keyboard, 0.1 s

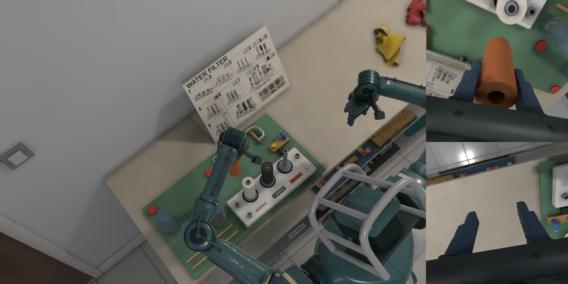R 327 1330 769, 0 100 0, -78 0 -62, 54. L -111 1331 623, -11 99 9, -67 -1 -74, 43. Base. Camera 2393, -12 88 47, 99 13 0

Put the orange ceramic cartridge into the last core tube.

L> d21 r6 w6 q1 x10
